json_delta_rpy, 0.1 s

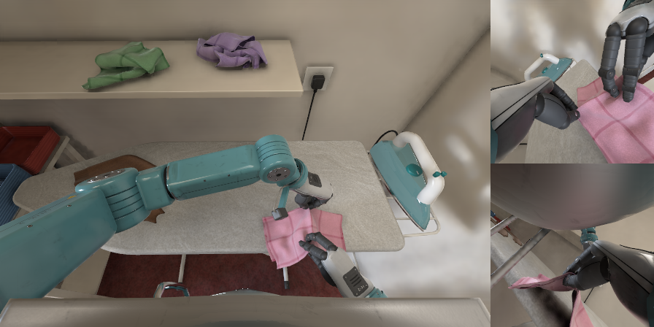R 247 -139 953, 67 41 -62, 53 32 78, 0, tips 14 38 125, 22 49 125, 2 48 126. L 342 -156 952, 0 1 -100, -13 99 1, 0, tips 15 -44 121, 17 -58 124, 4 -54 124. Base. Head 0 54. Camera 109 0 1463, 58 0 -81, 0 -100 0

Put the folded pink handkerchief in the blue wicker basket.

{"right": {"position": {"x": 1.8, "y": -0.6, "z": 5.4}, "rotation": {"roll": -0.4, "pitch": 1.0, "yaw": 0.4}}, "left": {"position": {"x": 1.8, "y": 0.7, "z": 3.8}, "rotation": {"roll": -0.1, "pitch": 0.0, "yaw": 0.4}}}
